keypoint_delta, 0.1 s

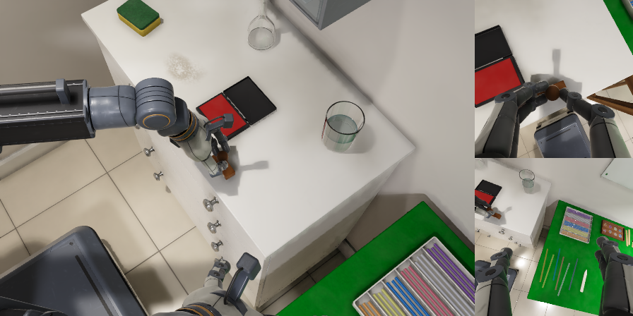R 38 612 101, 48 80 35, 79 -23 -57, 126, tips 0 -75 146, 12 74 147, -12 74 147. L -34 870 425, 40 91 6, 15 0 -99, 15, tips 0 16 144, 12 -16 145, -12 -16 146. Camera 929, 0 90 44, 100 0 0

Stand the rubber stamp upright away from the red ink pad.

R500500500500500500500500500 L500500500498500515502500485t500492497i500506498m500506498
